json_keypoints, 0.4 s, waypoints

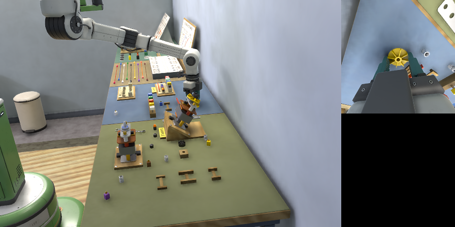R 843 160 17, 0 0 -100, -68 -73 0, 53. Base. Camera 606 -1280 608, 8 91 -40, 99 -11 -6
{"arm": {"points": [842.5, 159.8, 137.4, 867.7, 186.6, 17.5, 818.1, 133.2, 17.3]}, "base": [0.0, 0.0, 0.000]}

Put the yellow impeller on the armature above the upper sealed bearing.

{"arm": {"points": [836.5, 152.3, 193.0, 860.3, 177.5, 73.1, 813.7, 127.4, 72.8]}, "base": [0.0, 0.2, 0.000]}
